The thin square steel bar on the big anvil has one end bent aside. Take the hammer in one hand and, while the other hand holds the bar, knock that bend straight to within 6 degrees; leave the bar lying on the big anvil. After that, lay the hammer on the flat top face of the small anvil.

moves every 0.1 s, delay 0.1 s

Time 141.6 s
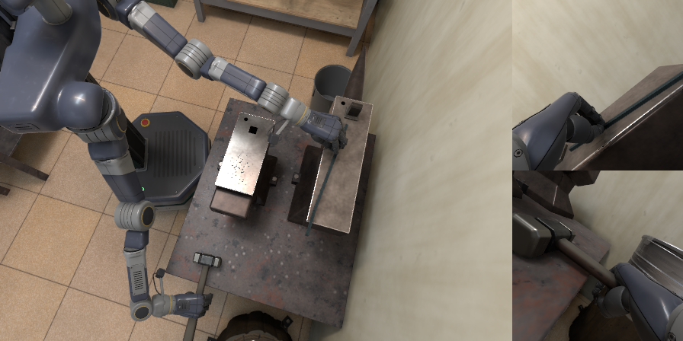C571 R455793230542591508591459489000t514550618i522555623m506542568r490537565l478537562e407724292 L556700335550584478424555535000t513456624i521448626m504448625r488454621l472451609e452687405

Rt501488504i494509504
Rt501490503
Rt501499501i499499500m500501499
Rt502517493i503481492m500502499
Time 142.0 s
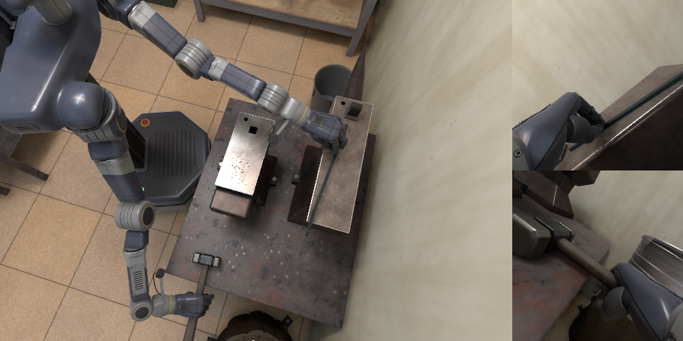C571 R455793230542591508591459489000t515541621i517563626m506541568r490537565l478537562e407724292 L556700335550584478424555535000t513456624i521448626m504448625r488454621l472451609e452687405

Rt505530485i506470483m500501499
Rt504527485i504475484m500501498
Rt504518490i503482490m500500497
Rt505509495i504489495
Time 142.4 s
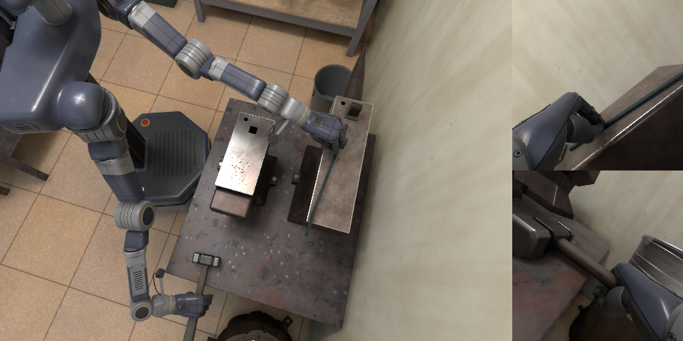C571 R455793230542591509591459489000t512550618i516556623m506542568r490537565l478537562e407724292 L556700335550584478424555535000t513456624i521448626m504448625r488454621l472451609e452687405

Rt504500499i502496500m500500497
Rt503492502i501504503m500500497
Rt501489503i498507503r500500497
Rm500501498
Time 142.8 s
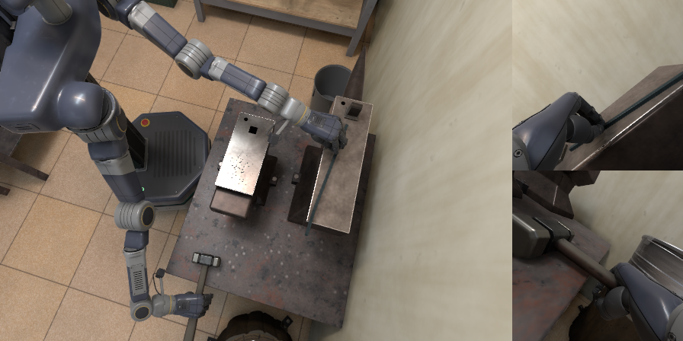C571 R455793230542591508591459489000t514545619i518559625m506541568r490537564l478537562e407724292 L556700335550584478424555535000t513456624i521448626m504448625r488454621l472451609e452687405

Rt501508498i501490496m500502499
Rt503525489i504473486
Rt505531483i506468480
Rt504524487i506476486m500500497
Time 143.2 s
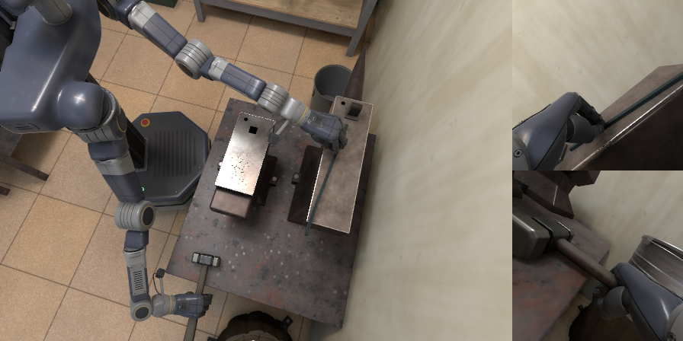C571 R455793230542591508591459489000t514547619i516555623m506542568r490537564l478537562e407724292 L556700335550584478424555535000t513456624i521448626m504448625r488454621l472451609e452687405

Rt504514492i504484492
Rt504505497i503492497
Rt502496501i498500501m500500497
Rt501486505i494514506
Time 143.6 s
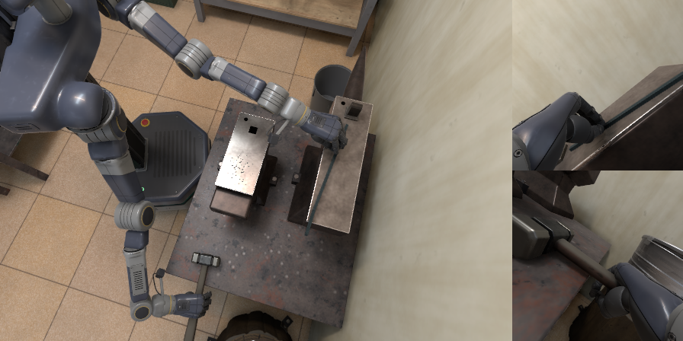C571 R455793230542591508591459489000t513552616i522550621m506541568r490537564l478537562e407724292 L556700335550584478424555535000t513456624i521448626m504448625r488454621l472451609e452687405

Rt502487505m500501498r500500497
Rt502491503m500502499
Rt502506498i501491497m500502500r500501498
Rt503523490i503475488
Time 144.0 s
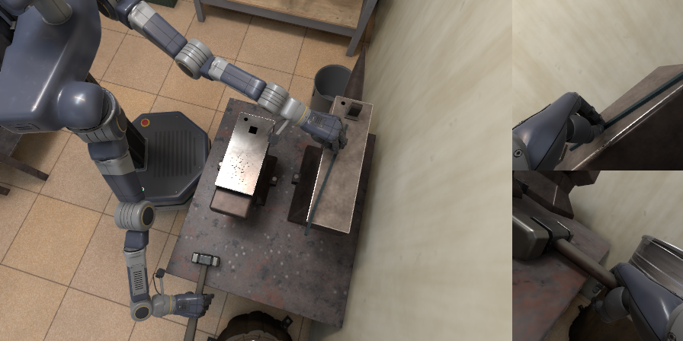C571 R455793230542591508591459489000t514539621i518562626m506541568r490537564l478537562e407724292 L556700335550584478424555535000t513456624i521448626m504448625r488454621l472451609e452687405

Rt505532483i506467480m500501499r500501497
Rt504523488i506478487m500500497
Rt504513494i505486493
Rt504503498i503494498m500500497
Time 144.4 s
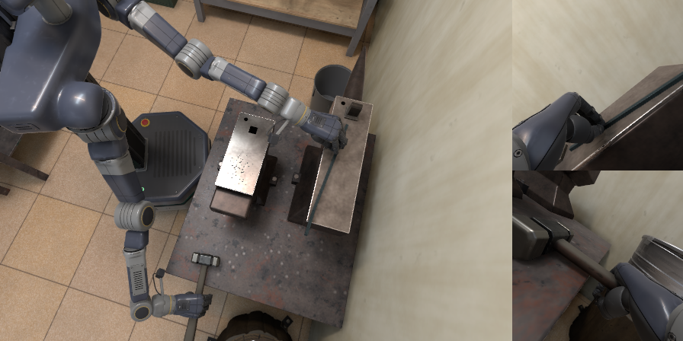C571 R455793230541591509591459489000t512549618i517554623m506541568r490537564l478537562e407724292 L556700335550584478424555535000t513456624i521448626m504448625r488454621l472451609e452687405

Rt501494501i498502501m500500497
Rt501487505i494512505
Rt502489504m500501498
Rt502495502i499504501m500502499
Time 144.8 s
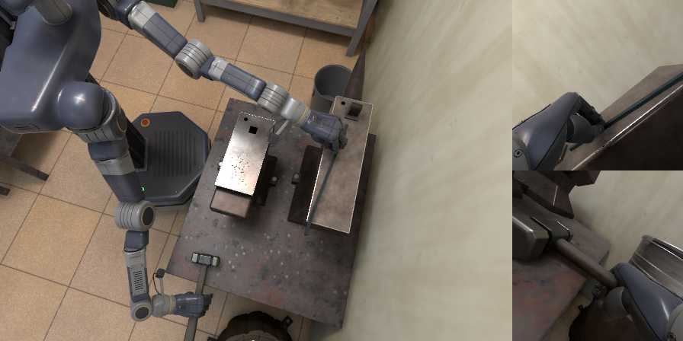C571 R455793230542591508591459489000t514542620i518559626m506541567r490537564l478537562e407724292 L556700335550584478424555535000t513456624i521448626m504448625r488454621l472451609e452687405

Rt502512496i502486494m500502500r500501498
Rt504527488i504472485
Rt505531484i505470481m500501498r500500497
Rt504520490i504480489m500500497
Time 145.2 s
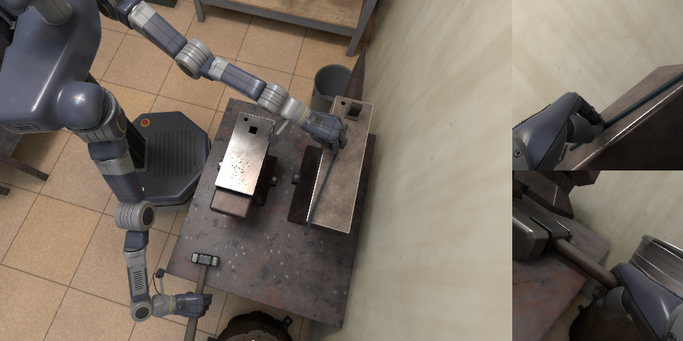C571 R455793230541591509591459489000t513547619i517554623m506542569r490537565l478537562e407724292 L556700335550584478424555535000t513456624i521448626m504448625r488454621l472451609e452687405

Rt505510495i504488495
Rt505501499i503496499m500500497r500500496
Rt503493502i500504502m500500497
Rt501491503i497506503
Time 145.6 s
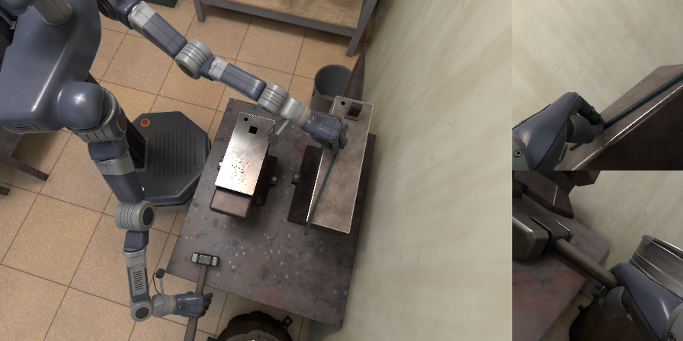C571 R455793230541591509591459489000t513547619i520555624m506541568r490536564l478537562e407724292 L556700335550584478424555535000t513456624i521448626m504448625r488454621l472451609e452687405

Ri498505502m500501499
Rt502510496i502489495m500502500r500501498
Rt504526487i505473485
Rt505530483i505470481m500501499r500501497
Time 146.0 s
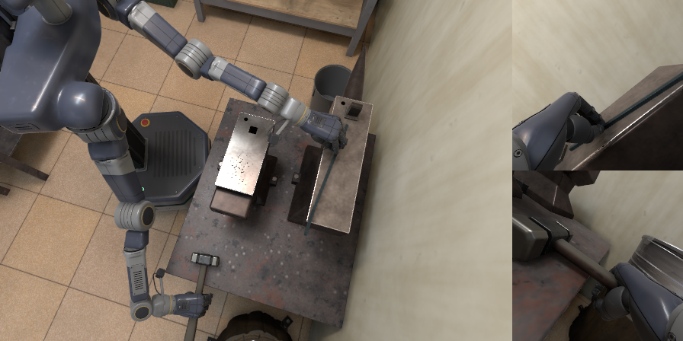C571 R455793230542591508591459489000t514545620i519554624m506541568r490536564l478537562e407724292 L556700335550584478424555535000t513456624i521448626m504448625r488454621l472451609e452687405

Rt504520490i504480489m500500497
Rt505510495i504488495
Rt505501499i503496499m500500497
Rt503493502i500505502m500500497
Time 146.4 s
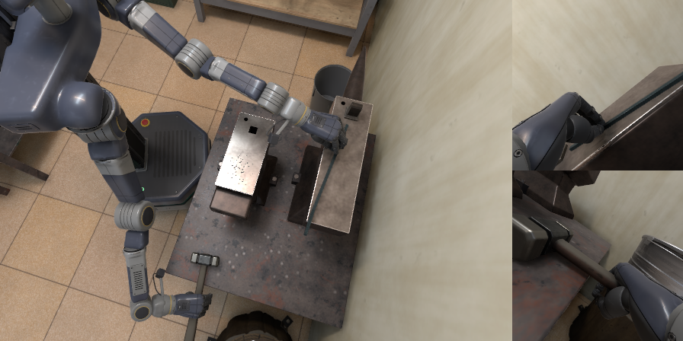C571 R455793230541591509591460489000t512549618i520553623m506541568r490536564l478537562e407724292 L556700335550584478424555535000t513456624i521448626m504448625r488454621l472451609e452687405

Rt501491503i497507503
Rm500501499
Rt502510496i501489495m500502500r500501498
Rt504526488i504473486
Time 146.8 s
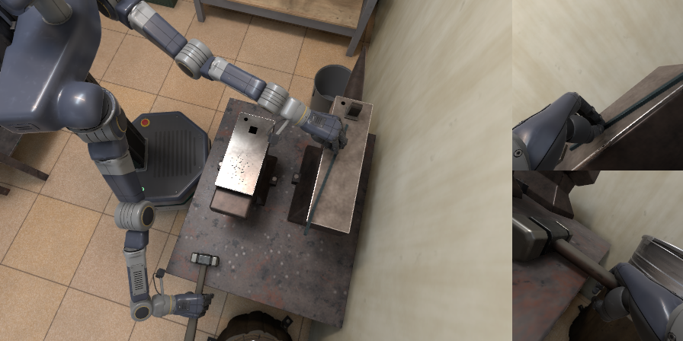C571 R455793230541591508591459489000t514541621i518560626m506541568r490536564l478537562e407724292 L556700335550584478424555535000t513456624i521448626m504448625r488454621l472451609e452687405

Rt505530484i505470481m500501498r500501497
Rt504522488i505478487m500500497
Rt505512494i505485493
Rt505503498i503494498m500500497
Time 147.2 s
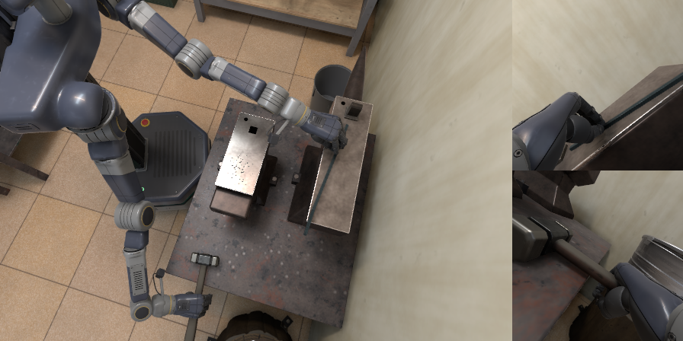C571 R455793230541591509591460489000t511549618i517553623m506541568r490536564l478537562e407724292 L556700335550584478424555535000t513456624i521448626m504448625r488454621l472451609e452687405

Rt503493502i497505502m500500497
Rt501487505i494515506
Rm500501498
Rt503490504m500502499
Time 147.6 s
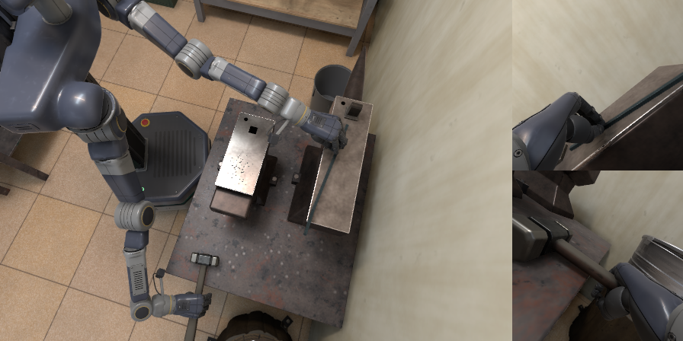C571 R455793230541591508591459489000t511545619i519555625m506541567r490536564l478537562e407724292 L556700335550584478424555535000t513456624i521448626m504448625r488454621l472451609e452687405

R499496500t502505498i501493497m500502500r500501498
R499491500t503522490i503477489m500502500 L499501502500498500500
R500485500t505532483i506469481m500501499r500501497 L499501502500497500500
R500478500t504523488i506478488m500500497 L499501503499497499500
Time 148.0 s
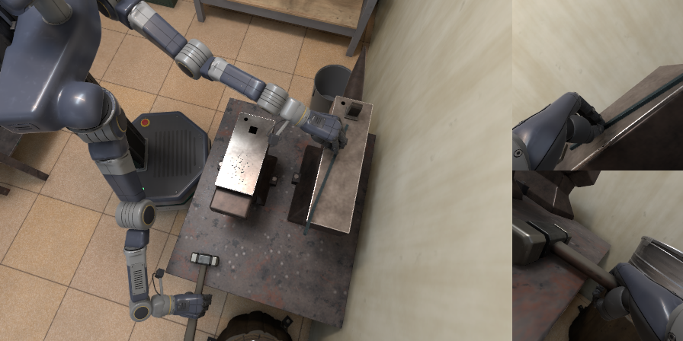C571 R455792230541591508591460490000t513546619i517554623m506541569r490536565l478537563e407725293 L556700335550584479423555534000t513456624i521448626m504448625r488454621l472451609e452687405

R500471500t505513493i505485493 L500501504499496499500
R499468501t504504498i503494498m500500496 L500501504500495500500
R499470501t502494502i497504502m501500496l502502496 L499501504500495500500
R500475501t500487505i493515506m501500496 L499501505500496499500
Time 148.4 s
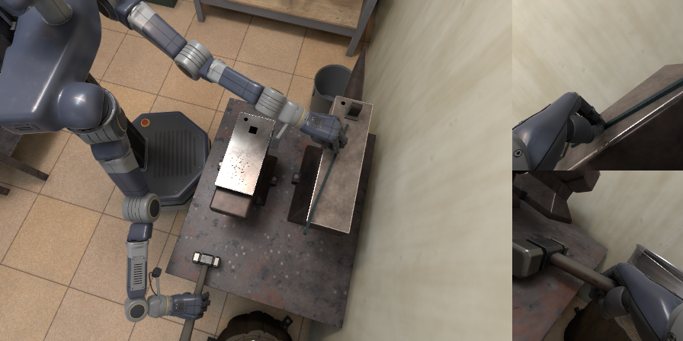C571 R455782230541591506591460490000t513552617i523547621m505540573r490536567l477536563e409729299 L557700336552583481422556529000t513456624i521448626m504447625r488454621l472451609e451687405

R499481501i497511504 L500502505500496499500
R499488501 L500502505500496500500
Rt502507497i501493497m501501496r501502495 L499502505500496500500
Rt504522490i503477488l502502495 L499502504500495499500
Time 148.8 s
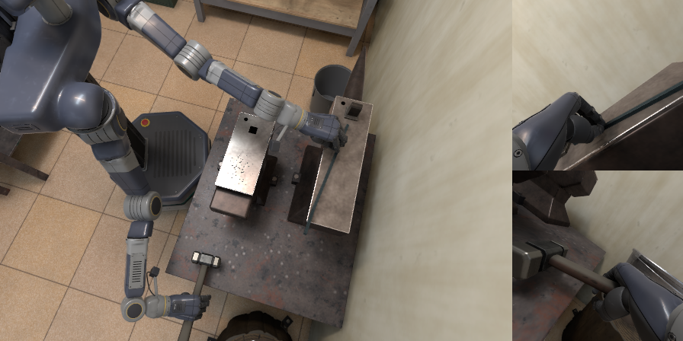C571 R455777230541591506591460490000t513540621i518559626m506539575r489535567l477536563e410730301 L557700337554582484421557524000t513456624i521448626m504447625r488454621l472451609e451687404

Rt505531483i505469481 L499502504500495499500
Rt504523489i506478488 L499502505499496500500
Rt505513494i505486494 L499502505499497500500
Rt504503498i503494498
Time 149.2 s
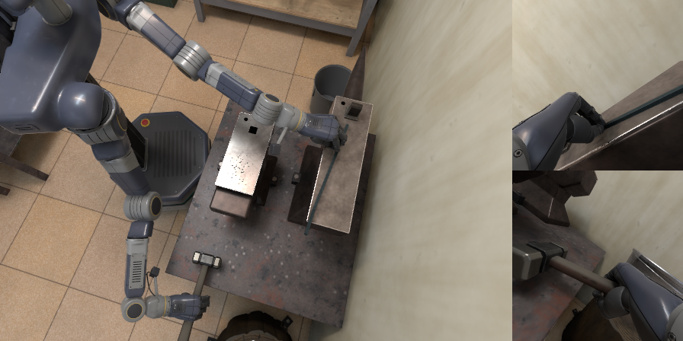C571 R455777230541591506591460490000t511549619i517554623m506539575r490535568l477536563e410730301 L557700337556582487421558519000t513456624i521448626m504447625r488454621l472451609e451686403

Rt502495501i498503501
Rt501488504i494513505
Ri497510504
hold
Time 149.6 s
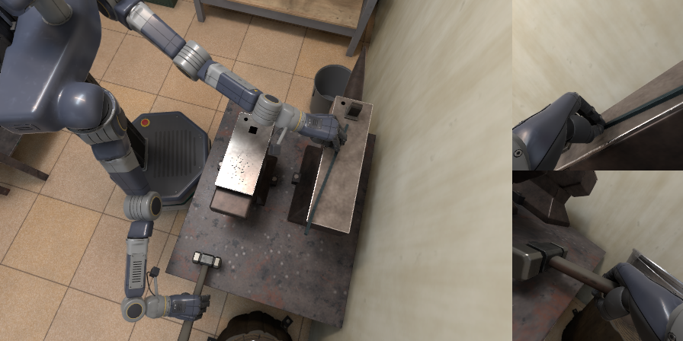C571 R455777230541591506591460490000t513543620i518558625m506539576r490535568l477536563e410730301 L557700337557581487421558518000t513456624i521448626m504447625r488454621l472451609e451686403

Rt501507498i501491497
Rt503522490i503476488
Rt505532483i506468480
Rt505525486i507476485
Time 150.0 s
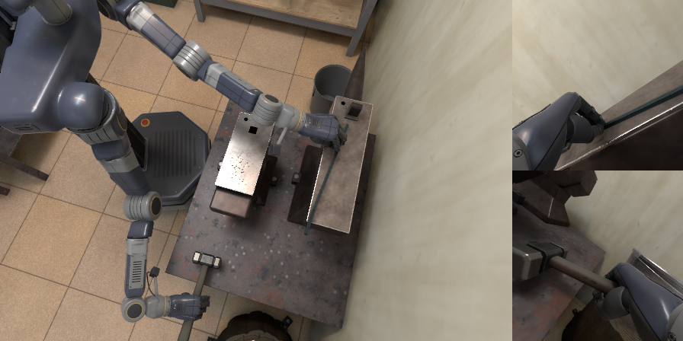C571 R455777230541591506591460490000t512546619i517553623m506539576r490535568l477536563e410730301 L557700337557581487421558518000t513456624i521448626m504447625r488454621l472451609e451686403

Rt505515492i504484491
Rt505506497i503493497
Rt504497501i502500501
Rt503491503i502507504
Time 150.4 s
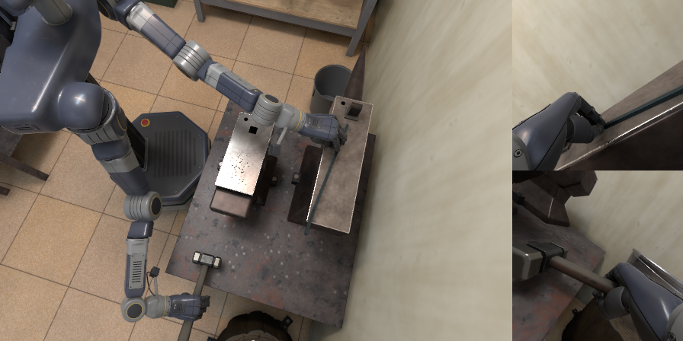C571 R455777230541591506591460490000t512548619i518554623m506539576r490535568l477536563e410730301 L557700337557581487421558518000t513456624i521448626m504447625r488454621l472451609e451686403

Rt501491502
Rt501499500i500499499
Rt503517493i503481490
Rt505530485i505469481
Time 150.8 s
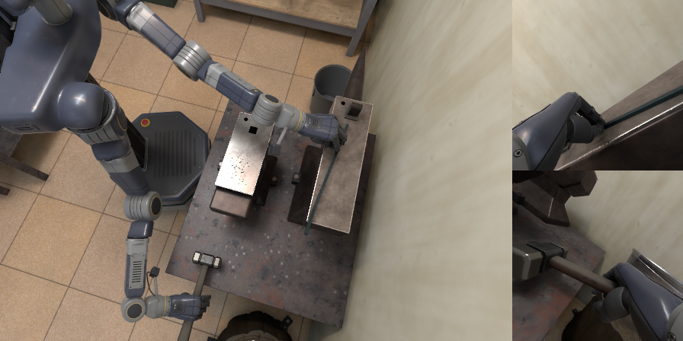C571 R455777230541591506591460490000t514542620i519556625m506539576r490535568l477536563e410730301 L557700337557581487421558518000t513456624i521448626m504447625r488454621l472451609e451686403

Rt504527485
Rt504514493i500486493
Rt506505498i502499501
Rt505497502i501507505m501501495
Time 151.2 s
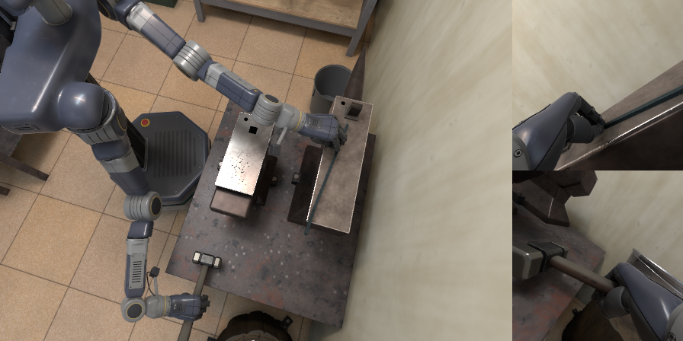C571 R455777230541591506591460490000t509552617i518544619m506540575r490535568l477536563e410730301 L557700337557581487421558518000t513456624i521448626m504447625r488454621l472451609e451686403

Rt504490504i500513506
Rt503489503i499513505
Rt503490503
Rt502503499i501496498
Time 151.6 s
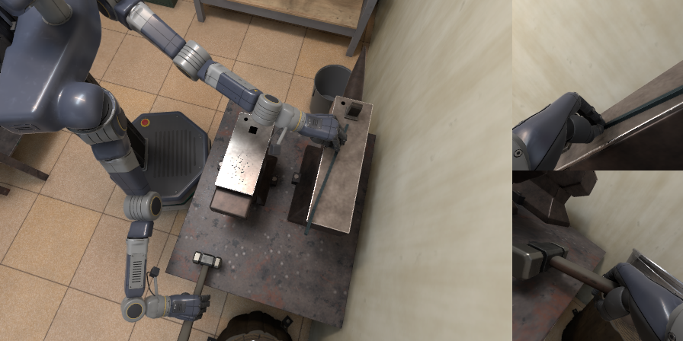C571 R455777230541591506591460490000t512542620i519558626m506540576r490536568l477536563e410730301 L557700337557581487421558518000t513456624i521448626m504447625r488454621l472451609e451686403

Rt504520492i502477489
Rt505532483i505468480
Rt505524488i507477487
Rt505514493i505486493
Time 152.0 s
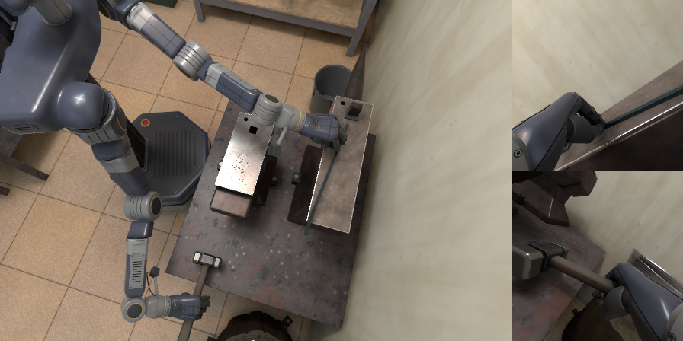C571 R455777230541591506591460490000t510549618i517552623m506540576r490536568l477536563e410730301 L557700337557581487421558518000t513456624i521448626m504447625r488454621l472451609e451686403

Rt505504498i504494498
Rt504494502i499506503
R499493501t501487504i495517507
R501489501t501489504
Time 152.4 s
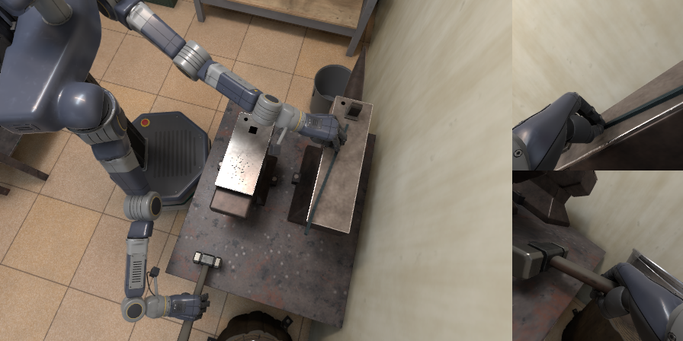C571 R455777229541591506591460490000t511550617i521549622m506540576r490536568l477536563e410730301 L557700337557581487421558518000t513456624i521448626m504447625r488454621l472451609e451686403

R504482502i498509503
R507473503505500499500t502508498i501491497
R510464504t504523490i504475488
R513456505506501499500t505531483i505468480
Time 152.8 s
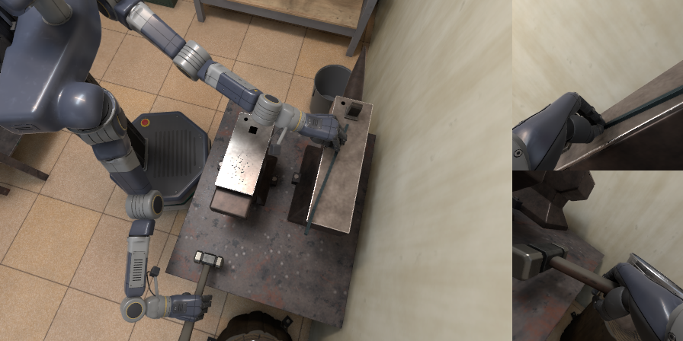C571 R458769230541591506591459490000t514545620i519554625m506540576r490535568l477536563e411731302 L557700337557581487421558518000t513456624i521448626m504447625r488454621l472451609e451686403

R515452505t505522489i507478487
R516451505505501499500t505512494i505487493 L499502503
R516451506505501499500t505503498i503496499
R517451507506501499500t504494502i499506503
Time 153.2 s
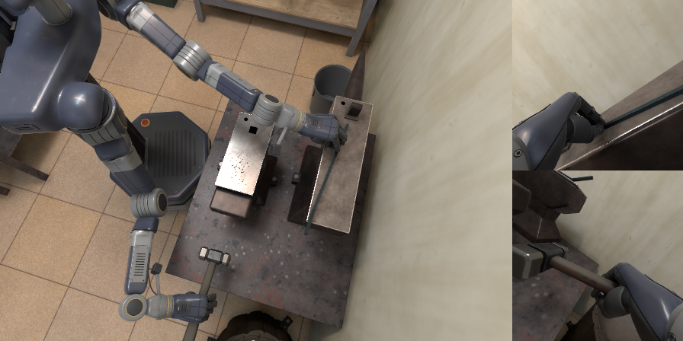C571 R465750232542591506590459489000t511551617i522546620m506540576r490535568l477536563e414731302 L557700337557581487421558518000t513456624i521448626m504447625r488454621l472451609e451686403

R518452507506501499500t501488504i495515506
R519453508506501499500i497511504
R521455510506501499500
R524456512506501498500t502509497i501490496
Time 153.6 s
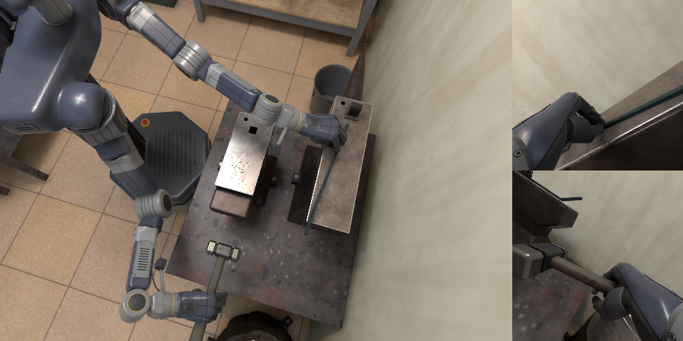C571 R474731235543590508590458487000t513541621i518559626m506540576r490536568l477536563e419728300 L557700337557581487421558518000t513456624i521448626m504447625r488454621l472451609e451686403

R525458515506502498500t504524490i504475488
R528462517506502499500t505531484i505469481
R530466519506502499500t505522489i506478488
R532471522506502499500t505512494i505486493
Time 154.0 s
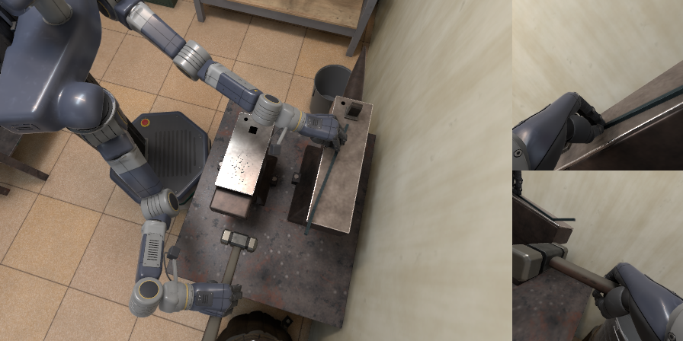C571 R487715242544589509589458484000t510549618i517553623m506540576r490535568l477536563e425725299 L557700337557581487421558518000t513456624i521448626m504447625r488454621l472451609e451686403

R534474524506502499500t505503498i503495498
R534477526506502499500t503494502i498505502
R532481526506502499500t501488504i495515506e512496504
R528486523505502499500
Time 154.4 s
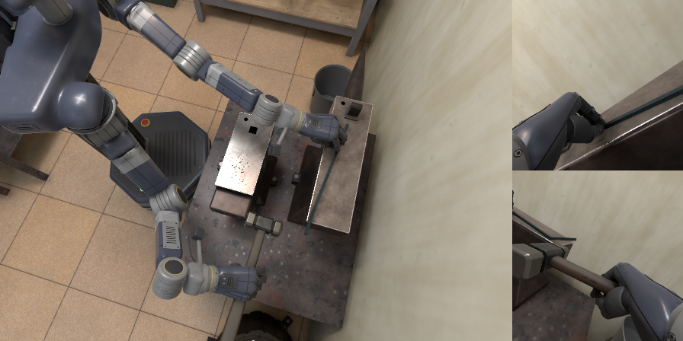C571 R502706252545589510588457481000t511549618i520550623m506540576r490536568l477536563e432723301 L557700337557581487421558518000t513456624i521448626m504447625r488454621l472451609e451686403

R523491521505502499500i499506502
R520496521t502508497i501490496
R516499519504501499500t504523490i504475488
R510500514504501499500t505531484i505469481
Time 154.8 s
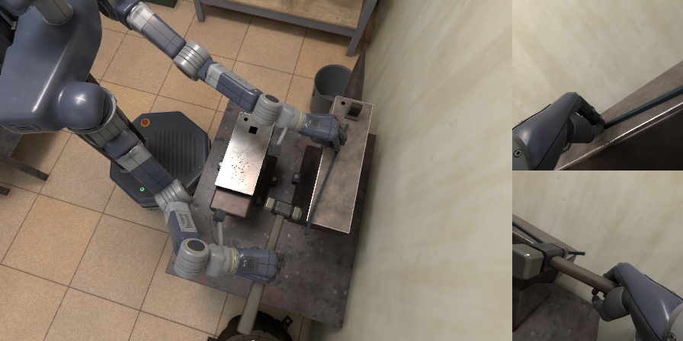C571 R513705262545589510588458479000t514545620i518554624m506540576r490536568l477536563e436723305 L557700337557581487421558518000t513456624i521448626m504447625r488454621l472451609e451686403

R505498509t505522489i507478488
R502496504t505512494i505486493
R499495502t504503498i503494498
Rt503494502i499503502
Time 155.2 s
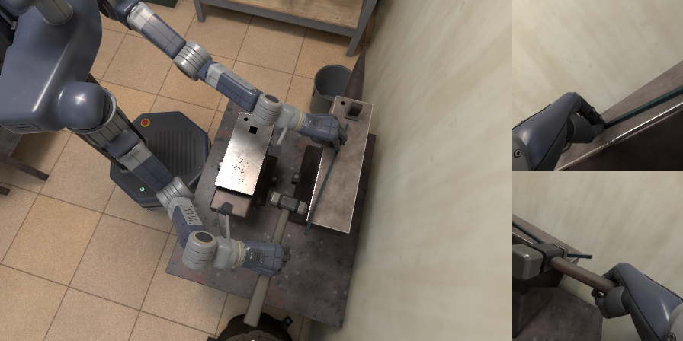C571 R516706265546588510588457478000t512551617i523548622m506540576r490536568l477536563e436725308 L557700337557581487421558518000t513456624i521448626m504447625r488454621l472451609e451686403

Rt501488504i495513505
hold
hold
Rt502509497i501490496
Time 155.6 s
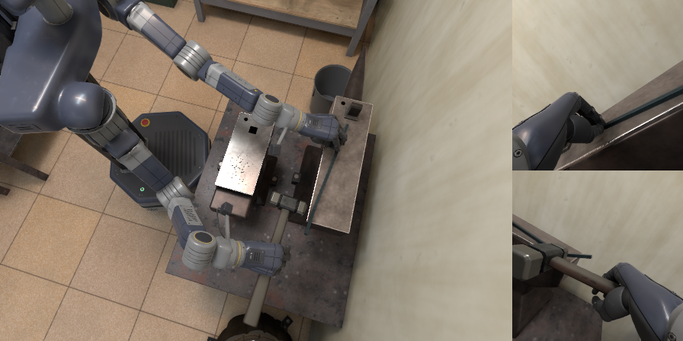C571 R516706265546588510588457478000t513541621i518559626m506540576r490535568l477536563e436725308 L557700337557581487421558518000t513456624i521448626m504447625r488454621l472451609e451686403

Rt504524490i504476488
Rt505531483i505469481
Rt505523488i507478487
Rt505513493i505486493
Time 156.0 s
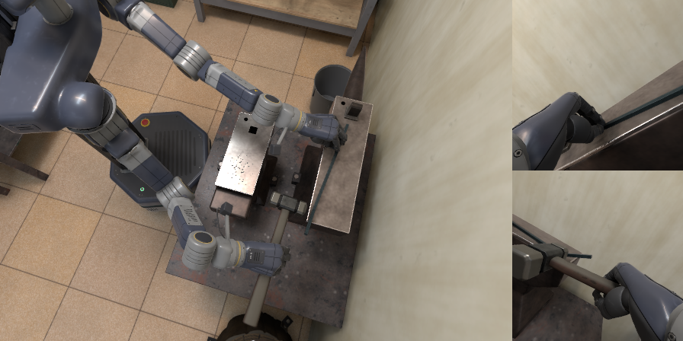C571 R516706264546588510588457478000t511549618i517553623m506540576r490535568l477536563e436725308 L557700337557581487421558518000t513456624i521448626m504447625r488454621l472451609e451686403

Rt505504498i503494498
Rt503495502i499503502
Rt501488505i494514506
Rt502489504i497511504
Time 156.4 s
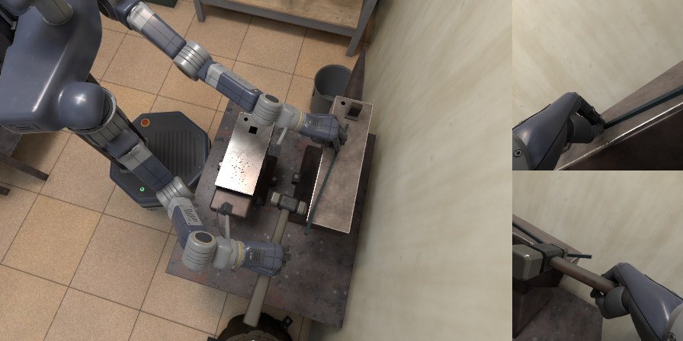C571 R516706264546588510588457478000t511549618i520550623m506540576r490535568l477536563e436725308 L557700337557581487421558518000t513456624i521448626m504447625r488454621l472451609e451686403

hold
Rt502506498i501492497
Rt503522490i503477488
Rt505532483i505469481
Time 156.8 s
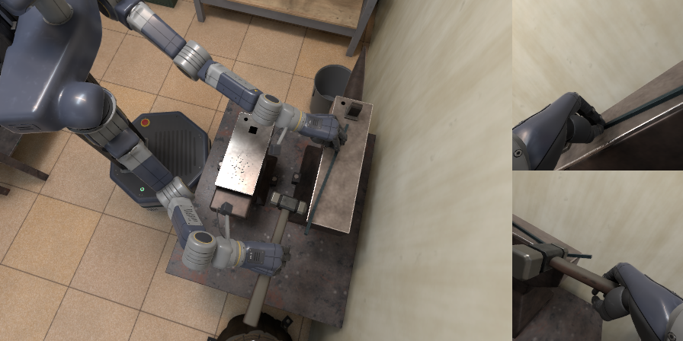C571 R516706264546588510588457478000t514544620i518554624m506540576r490535568l477536563e436725308 L557700337557581487421558518000t513456624i521448626m504447625r488454621l472451609e451686403

R501494500t505524487i507477487
R504492499t505515493i504486493
R507492499t505505497i503494497
R508493498t503496501i499503501
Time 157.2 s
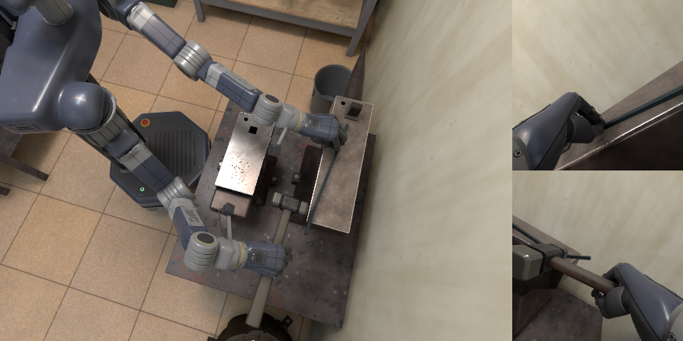C571 R518705264546588510588457478000t512551617i522547621m506540576r490535568l477536563e437724307 L557700337557581487421558518000t513456624i521448626m504447625r488454621l472451609e451686403

R508494498t501488504i495514506
R508494498t502489504
R508495498
R508495498t502505499i501493498
